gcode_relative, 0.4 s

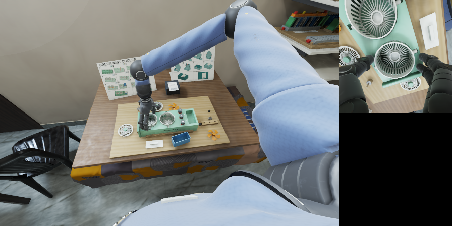R 661 -59 909, 0 0 -100, -80 60 0, 116, tips 0 -68 176, 15 70 178, -15 70 178. Base. Head -18 50. Camera 131 -28 1588, 61 -19 -77, -30 -95 0

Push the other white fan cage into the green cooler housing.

G91 G1 X0.0 Y-0.7 Z4.7 A0.0 B0.0 C0.0 S113.6
M100 (index) 0.0 -4.1 0.2
M100 (middle) 0.0 -4.4 0.1
